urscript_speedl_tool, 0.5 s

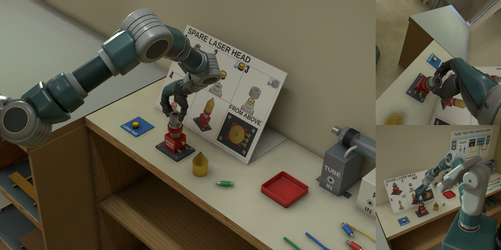R -26 1088 1529, 1 100 1, -75 0 66, 27, tips 15 25 124, 24 67 125, 6 67 125, -10 43 56, -22 41 51. Base. Camera 1222, 1 59 81, 100 -1 0

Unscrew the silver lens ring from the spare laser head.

speedl(in_tool([-0.002, 0.000, -0.001, 0.00, -0.01, -1.78]), a=5)
rq_move(222)
set_thumb([0.000, 0.000, 0.000])
set_index([0.000, 0.000, 0.000])
set_middle([0.000, 0.000, 0.000])
set_ring([0.000, 0.000, 0.000])
set_little([0.000, 0.000, 0.000])
set_base([0.000, 0.000, 0.002])
